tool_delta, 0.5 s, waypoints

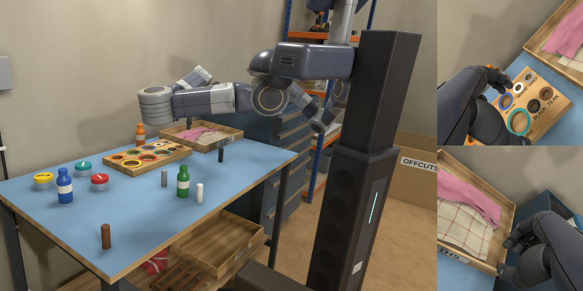R 140 333 1480, -8 99 11, -76 -13 64, 24, tips 15 27 124, 21 66 125, 4 66 125, -12 67 122, -27 69 109. L -126 339 1211, -6 100 7, 63 9 -77, 80, tips 15 1 125, 23 -94 125, 6 -94 125, -10 -40 66, -21 -39 60. Base. Camera 501, 2 33 94, 100 -7 0

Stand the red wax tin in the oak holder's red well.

R500500501500500500501t500500500i500500500m500500500l500500500 L318547502493499468499t500500500i500501500m500500500r500500499l500500499
